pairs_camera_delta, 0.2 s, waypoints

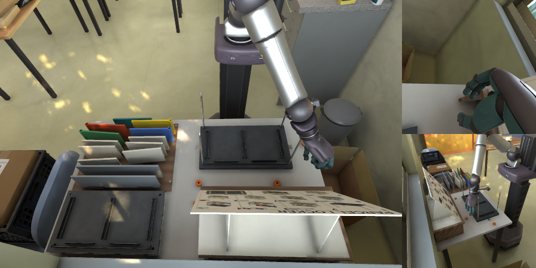R 399 96 827, 2 62 78, 80 46 -39, 32, tips 15 23 124, 24 71 125, 7 70 125, -10 40 66, -22 39 60. Base. Camera 917, -6 -57 -82

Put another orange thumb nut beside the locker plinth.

position x=-46 y=+25 z=+31 rotation rx=-3.5 ry=-10.0 rz=-14.4 grip=+1 thumb thumb_x=-1 thumb_y=+0 thumb_z=+0 index index_x=+0 index_y=+0 index_z=+0 middle middle_x=+0 middle_y=+0 middle_z=+0 ring ring_x=+0 ring_y=+0 ring_z=+0 little little_x=+0 little_y=+0 little_z=+0 | base forward=+0 left=+0 turn_left=+0.0
